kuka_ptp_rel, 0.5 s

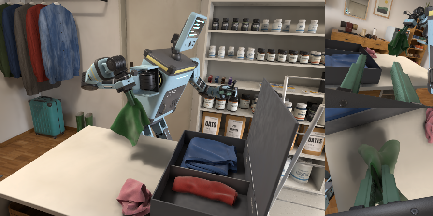R joints 118 144 -60 137 -60 90 -17, 160 -489 1119, 42 10 -90, 27 -96 2, 11. L joints 31 50 -9 115 -34 65 -75, 387 192 1063, -3 -99 14, -100 4 1, 40. Torso joints 437. Base. Camera 848 -1234 1467, -53 77 -35, 82 58 4

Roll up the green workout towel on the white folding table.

R: PTP_REL {A1 10.20, A2 2.04, A3 6.33, A4 -1.42, A5 5.97, A6 13.05, A7 0.56}
R: GRIP(6.2)
L: PTP_REL {A1 -0.12, A2 -0.05, A3 -0.03, A4 -0.10, A5 -0.02, A6 0.07, A7 -0.10}
